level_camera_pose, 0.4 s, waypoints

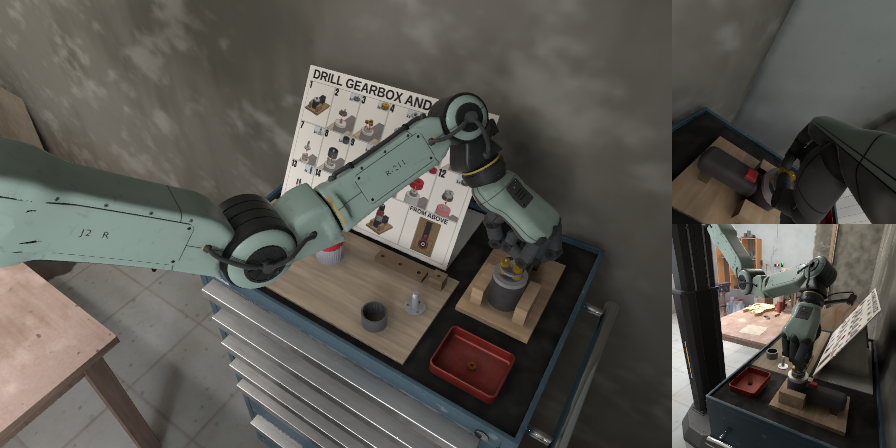R 269 597 557, 2 100 -2, 77 -3 -64, 0, tips 22 42 128, 24 69 131, 8 54 75, -14 52 67. Base. Camera 711, -3 67 74, 100 5 0
R567649389502600498577497436000t500500500i500500500m500500500r500500500 B500500500

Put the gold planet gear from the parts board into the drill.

R567650389t501507497i501493496m500500501r500499500
